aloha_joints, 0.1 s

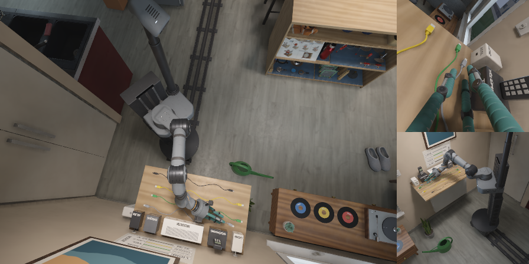R joints -10 49 62 93 -59 -58 133, 766 -148 40, 82 28 -50, 47 16 87, 30. Torso joints 855. Base. Camera 567 -62 1368, -23 13 -96, 66 75 -6
[-0.167, 0.861, 1.091, 1.619, -1.029, -1.020, 2.325, 0.24, 0.855, 0.000, 0.000, 0.000]

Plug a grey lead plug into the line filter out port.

[-0.150, 0.809, 1.090, 1.578, -1.045, -0.993, 2.367, 0.24, 0.855, 0.000, 0.000, 0.000]
